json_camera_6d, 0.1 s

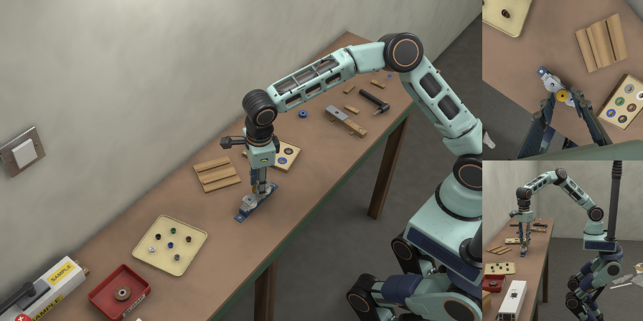R 45 67 1457, 1 67 74, -26 -71 65, 39. Base. Camera 1186, 0 -68 -73
{"arm": {"position": [0.045, 0.067, 1.457], "rotation": [-0.965, 0.198, -0.173, -0.263, -0.711, 0.652], "gripper": 0.039}, "base": [0.000, 0.000, 0.000]}

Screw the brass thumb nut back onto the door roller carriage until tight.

{"arm": {"position": [0.044, 0.068, 1.456], "rotation": [-0.964, 0.199, -0.175, -0.265, -0.711, 0.651], "gripper": 0.000}, "base": [0.000, 0.000, 0.000]}
